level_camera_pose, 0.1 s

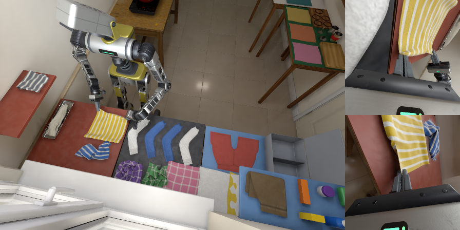R -555 1166 607, 8 63 -77, -17 -76 -63, 2. L -322 1166 534, -67 72 18, -70 -69 15, 2. Base. Camera 1980, 2 90 44, 100 -2 0
R361792402508563423483424437002 L420792383433572518430431515002 B500500500

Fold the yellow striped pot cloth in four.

R363794407509564424482426436000 L421794389435574518429433519000
